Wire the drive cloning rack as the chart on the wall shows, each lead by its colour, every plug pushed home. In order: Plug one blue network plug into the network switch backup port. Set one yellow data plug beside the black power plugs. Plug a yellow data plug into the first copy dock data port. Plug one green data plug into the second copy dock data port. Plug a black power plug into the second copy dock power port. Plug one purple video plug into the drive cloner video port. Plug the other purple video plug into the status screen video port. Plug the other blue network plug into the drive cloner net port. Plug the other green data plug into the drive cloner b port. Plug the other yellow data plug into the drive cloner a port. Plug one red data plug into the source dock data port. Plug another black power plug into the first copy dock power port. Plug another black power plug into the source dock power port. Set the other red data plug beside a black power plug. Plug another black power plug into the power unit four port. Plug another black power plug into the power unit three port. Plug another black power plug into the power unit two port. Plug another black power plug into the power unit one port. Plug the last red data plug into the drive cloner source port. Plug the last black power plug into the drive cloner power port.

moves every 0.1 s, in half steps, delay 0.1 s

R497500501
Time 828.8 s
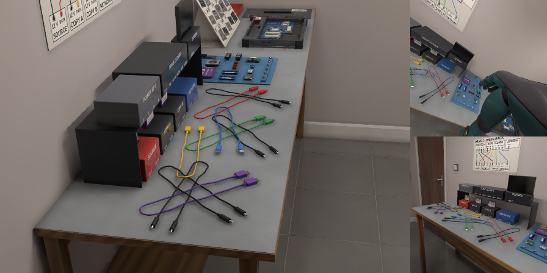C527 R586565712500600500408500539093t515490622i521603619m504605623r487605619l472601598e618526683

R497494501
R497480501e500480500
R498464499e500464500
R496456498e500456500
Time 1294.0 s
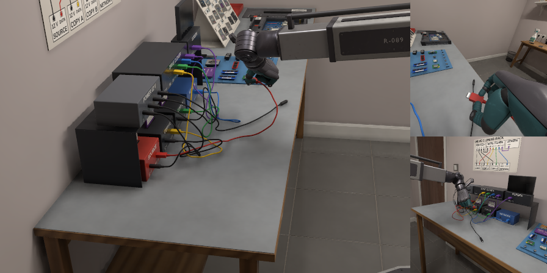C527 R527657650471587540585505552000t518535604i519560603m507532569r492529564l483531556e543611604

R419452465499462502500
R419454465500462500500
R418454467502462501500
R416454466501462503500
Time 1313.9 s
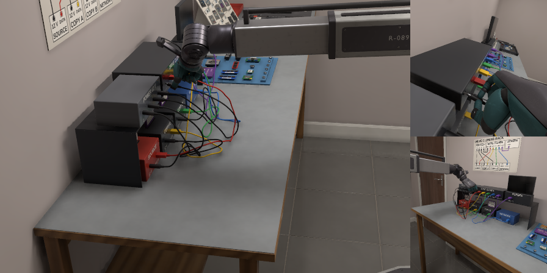C527 R467645616457590507521502598000t518538604i519557605m507532569r492528563l483531556e511599581

R499500502
R499496502i502491494
R497492501t502510493i501491495
Rt502512492i501490494
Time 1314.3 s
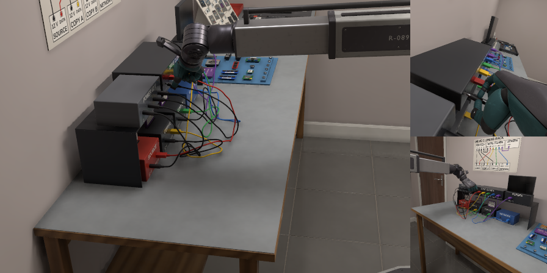C527 R468645616457590507521502598000t518538604i520557604m507532569r492528563l483531556e511599581

R496496503t502514490i501488492
R494498503501500503500t502513491i501489493
R489500503501500507500t502514490i501488492
R487502502501500510500t503512492i502490494
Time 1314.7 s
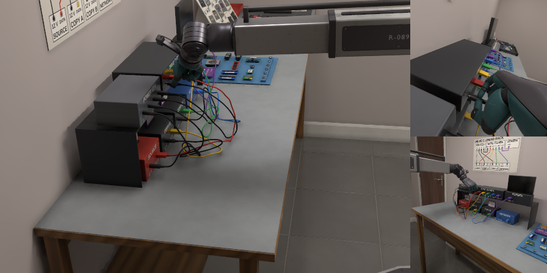C527 R467644616457590507521502598000t517538603i519558604m507532569r492528563l483531556e511598581

R486500504501500510500t503514491i502488493
R485498503t504515489i503486491
R487498502t504517488i502484489
R490498501t504518487i502482487
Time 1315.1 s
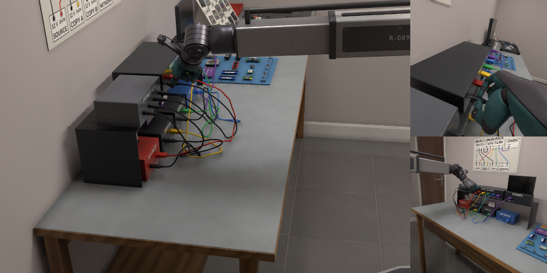C527 R466644617452587508521503598000t517538603i520558605m507532569r492528563l483531556e511599581

R493500505t504519486
R490504506i504481486
R489508503
hold
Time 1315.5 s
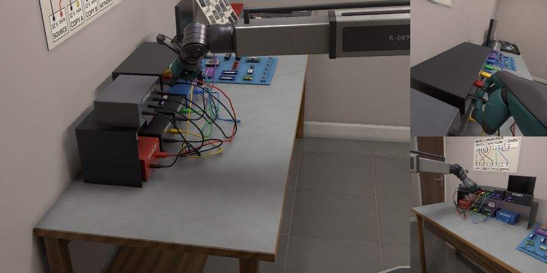C527 R465643617452587508521503598000t517538603i519558605m507532569r492528563l483531556e511599581

R488504501
R487502502
R486500504
R486502504
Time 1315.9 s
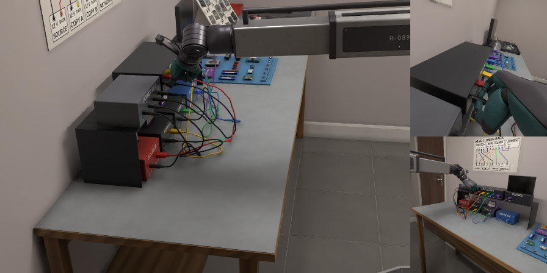C527 R464644617452587508521502598000t517538603i519558605m507532569r492528563l483531556e510600581

hold
R489504503
hold
R496504503
R503504499
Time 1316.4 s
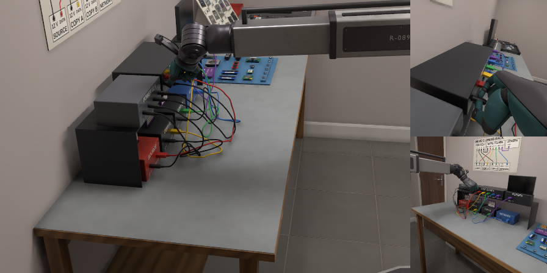C527 R464644617452587508522502598000t516538603i519558605m507532569r492528563l483531556e509600581

R504504500
hold
hold
R497502501502500505500
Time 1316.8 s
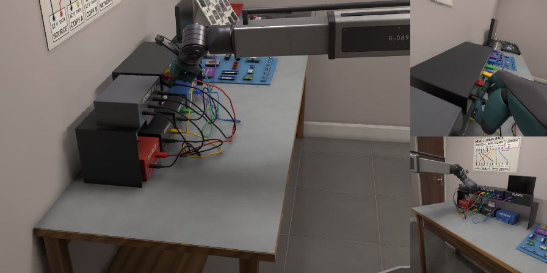C527 R464644616452587508521502598000t518538604i519557605m507532569r492528563l483531556e511600581

R494500499501500510500
R494498499501500507500
R491496500501500503500
hold
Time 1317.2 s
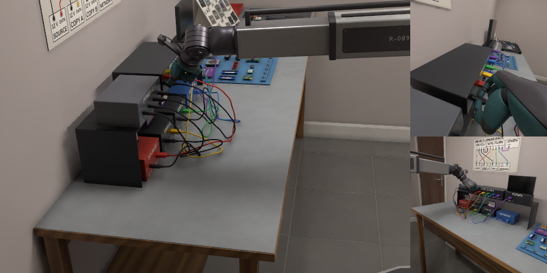C527 R464643616448585509521503598000t518538604i519557605m507532569r492528563l483531556e512600580

R492500502
R492504502
R490506501
R488506501
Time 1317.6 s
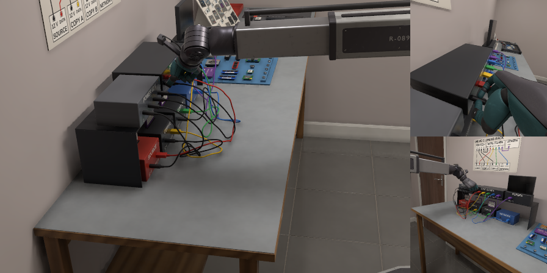C527 R464643617448585509521502598000t517538604i519557604m507532569r492528563l483531556e511600580

hold
R486504501
R483502502
R480502503t504519487i505481485
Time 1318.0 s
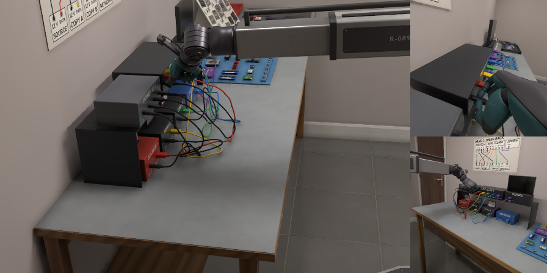C527 R464643617448585510522502598000t517538604i519558605m507532569r492528563l483531556e511601581

R480502503
R483504502
hold
R496504498
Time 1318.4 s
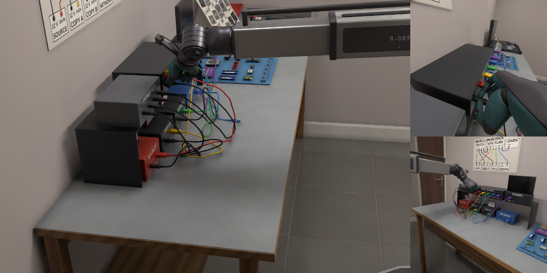C527 R462643617448585510522502598000t515538604i519558605m507532569r492528563l483531556e510601581

R504504497
R506504497500500500500
hold
hold
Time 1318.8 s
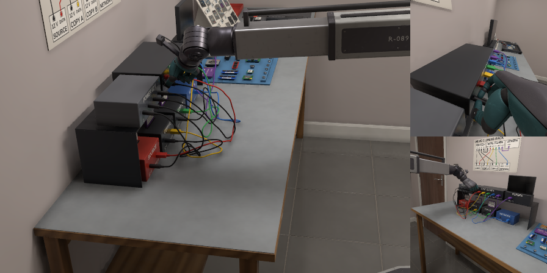C527 R463644617447584509521502598000t517538604i519558604m507532569r492528563l483531556e511601580

hold
Rt501511493i502489493l500500501
Rt500501499i500499499r500500499l500500501
Rt500499500i500501500r501500500l501500500
Ri497501500r500500501l501500500
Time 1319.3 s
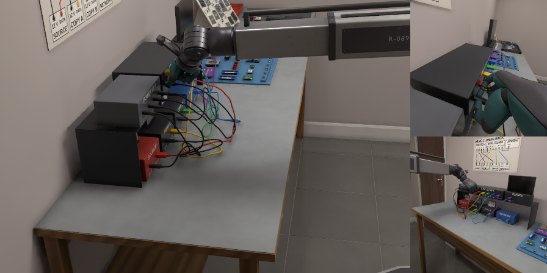C527 R463644617447585510522502598000t518539604i523558605m507532569r492528563l483531556e511601580

Rt500498500i499501500r499500500
Rt499497500i499501500r499500500
Rt500495500i499505501m500500501l500500501
Rt500493502i498507501m500501508r500501505l499500505
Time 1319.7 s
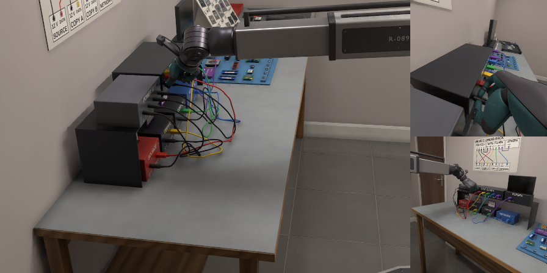C527 R463644616447584510521502598000t517537604i520560605m507532569r492528564l483531556e511601580

Rt501495501i498507500m500502509l500499508
Rt500498500i498503500m500502509r500503507l500500507
R504496502i500499500m500502506r500502508l500501509
R510488499t500500499i500498500m500502505r500501507
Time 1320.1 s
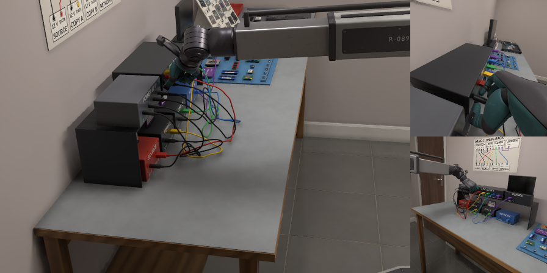C527 R463644616447585510521502598004t517531605i518567605m507534577r492529569l482530561e511601580

R521478495
R533472493m499501503r500500502l500501502
R549476493m499501503r500501501l500501502
R567490493l500501502
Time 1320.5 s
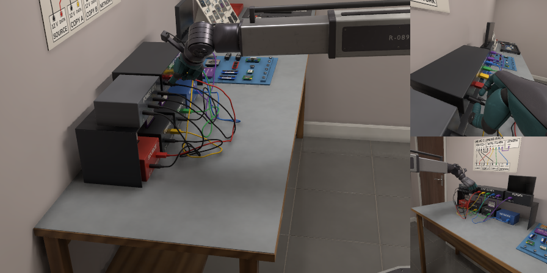C527 R467640615447584510521502598005t518531604i518565605m507536583r492531577l482532568e516597579

R580506500m500501502
R587522511499500497500m500500502
R588530518497500496500l500500501
R586532521496500495500m500500502
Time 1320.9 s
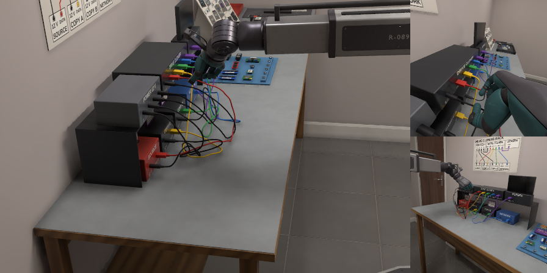C527 R481640614447584510521502598005t518531604i518565605m506536585r492532578l482533570e531598578

R577530521
R567528520497502496500
R553522515
R542518511499500497500
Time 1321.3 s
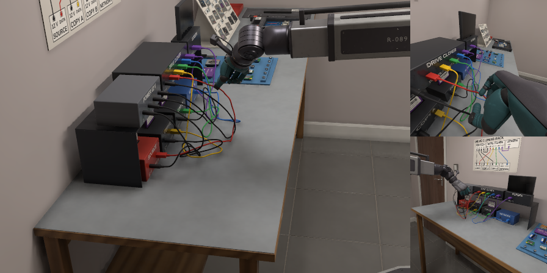C527 R500647619449586508521504598005t518531604i518565605m506536587r492532578l482532570e547602582

R527512508499500497500
R513504505499500497500
hold
hold
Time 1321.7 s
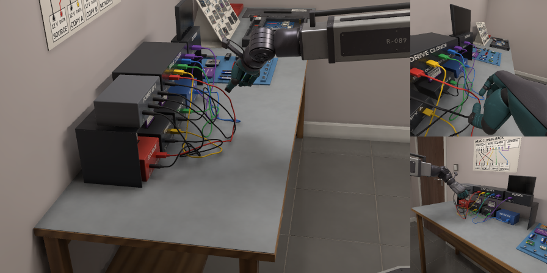C527 R507649620450587507522504598005t518531604i518565605m506536587r492532578l482532570e553604583

hold
hold
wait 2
R501488503499500497500t500496500i500503500
R502474501t499493500i499506500
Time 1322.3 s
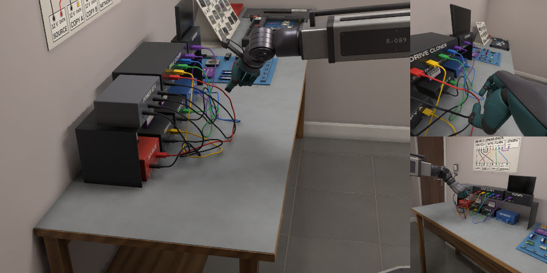C527 R507649620451587507522504598005t518531604i518565605m506536587r492532578l482532570e552603583

R504464500498500495500t499491502i499509500
R504458500498500492500t499490503i499510500
R504454502498500492500t498489504i498511504
R504454500499500493500t498488507i498510507
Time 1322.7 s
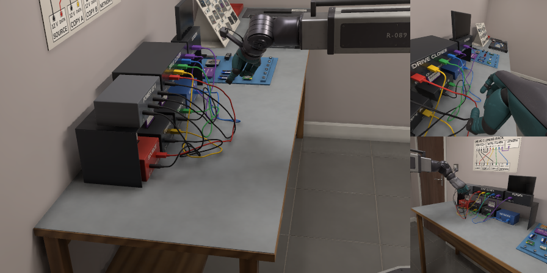C527 R508642620454589506522504598018t517522606i517574606m506536587r492532578l482532570e552597583

R504456500498500492500t499488512i499511513
R504456500498498492500t500489512i500508513
R504462502498498495500t500491509i500507509
R504470502498500495500t501490504i500507502
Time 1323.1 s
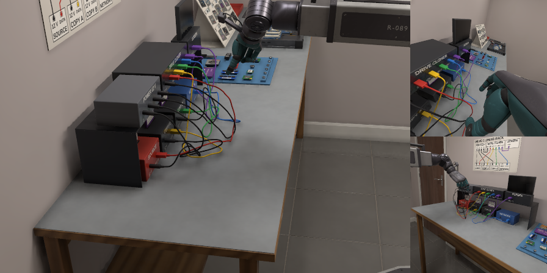C527 R509632619459591505522504598039t515507617i515588619m506536587r492532578l482532570e551588583

R501482503t502488502i500512498
R499494502t500488501i501512497
hold
Ri500504499
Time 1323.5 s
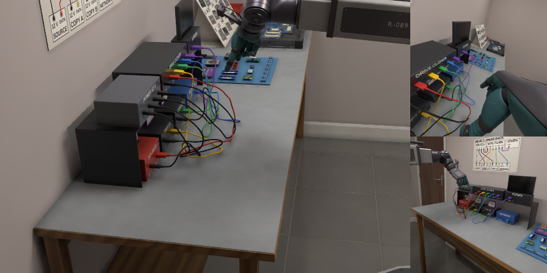C527 R509628619462592505522504598058t517494622i515600620m506536587r492532578l482532570e550584584

hold
hold
hold
hold
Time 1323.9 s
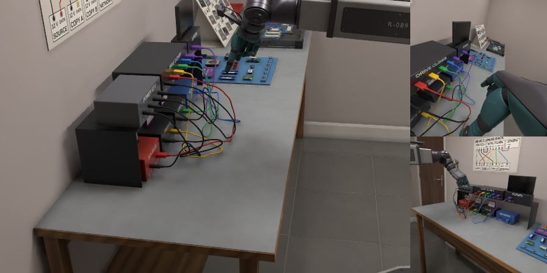C527 R509628619461592505522504597064t515490622i515603619m506536587r492532578l482532570e550584584

hold
hold
hold
hold
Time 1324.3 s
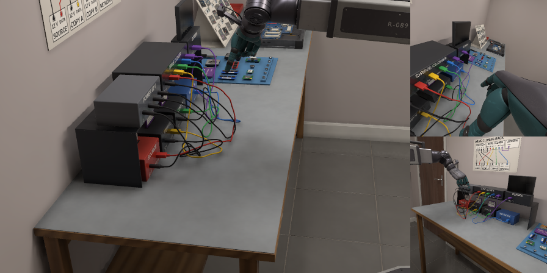C527 R509628619461592505522504597064t515490622i515603619m506536587r492532578l482532570e550584584

done
